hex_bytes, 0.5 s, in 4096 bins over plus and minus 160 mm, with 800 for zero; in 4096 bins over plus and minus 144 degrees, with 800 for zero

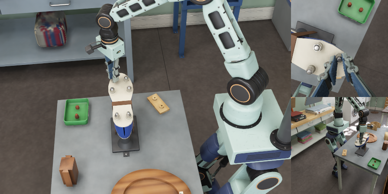R -144 1046 1093, 0 100 0, -67 -1 74, 15. Base. Camera 1267, -1 73 68, 100 2 0

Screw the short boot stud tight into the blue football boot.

7F87FA8008037FD7EEC7C800800800
